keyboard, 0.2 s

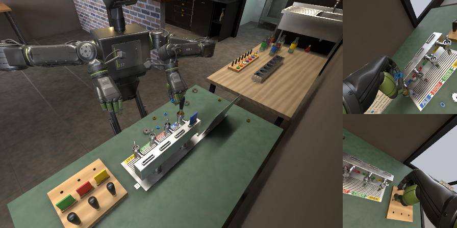R -193 452 492, 1 100 0, 58 0 -82, 8, tips 15 30 125, 15 64 125, 6 43 74, -9 40 66, -22 39 59. L 27 511 622, 0 100 0, -45 0 89, 6, tips 18 -32 106, 18 -61 108, 7 -45 63, -10 -43 56, -22 -42 51. Base. Camera 1590, 2 69 73, 100 -3 0

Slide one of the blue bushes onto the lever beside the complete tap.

L> a11 f28 s16 q1 x6
